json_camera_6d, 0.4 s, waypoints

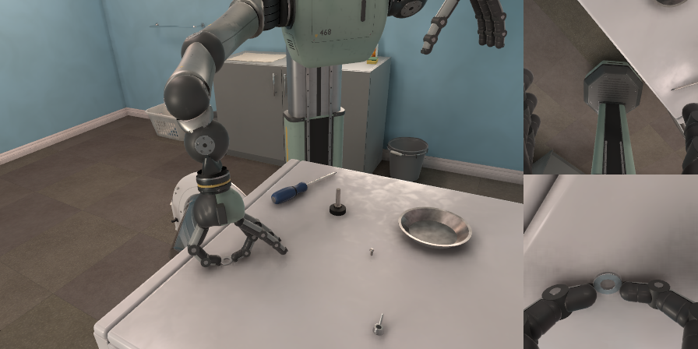R -63 165 713, 13 95 28, 96 -19 19, 18, tips 0 -21 128, 23 103 128, 0 15 131, -23 103 129. L 405 -269 772, 6 89 46, -97 16 -18, 126, tips 0 76 145, 23 -74 147, 0 -74 147, -23 -74 147. Camera 472, -6 -89 -46
{"right": {"position": [-0.063, 0.165, 0.713], "rotation": [-0.231, -0.242, 0.942, 0.964, -0.187, 0.188], "gripper": 0.018, "thumb": [0.000, -0.021, 0.128], "index": [0.023, 0.103, 0.128], "middle": [0.000, 0.015, 0.131], "ring": [-0.023, 0.103, 0.129]}, "left": {"position": [0.405, -0.269, 0.772], "rotation": [0.232, 0.436, -0.870, -0.971, 0.161, -0.178], "gripper": 0.126, "thumb": [0.000, 0.076, 0.145], "index": [0.023, -0.074, 0.147], "middle": [0.000, -0.074, 0.147], "ring": [-0.023, -0.074, 0.147]}}

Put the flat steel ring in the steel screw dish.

{"right": {"position": [-0.064, 0.166, 0.714], "rotation": [-0.231, -0.243, 0.942, 0.964, -0.187, 0.188], "gripper": 0.003, "thumb": [0.000, -0.018, 0.128], "index": [0.023, 0.097, 0.134], "middle": [0.000, 0.009, 0.127], "ring": [-0.023, 0.097, 0.134]}, "left": {"position": [0.405, -0.269, 0.772], "rotation": [0.232, 0.436, -0.870, -0.971, 0.160, -0.178], "gripper": 0.126, "thumb": [0.000, 0.076, 0.145], "index": [0.023, -0.074, 0.147], "middle": [0.000, -0.074, 0.147], "ring": [-0.023, -0.074, 0.147]}}
